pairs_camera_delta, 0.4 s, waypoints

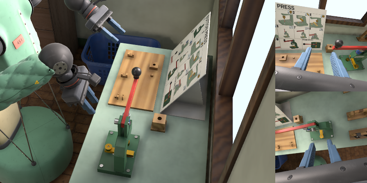R -138 42 1046, 36 60 72, -14 79 -59, 31. L -74 -216 1325, 76 63 16, -41 65 -64, 49. Base. Camera 1122, 3 -69 -72

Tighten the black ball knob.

done
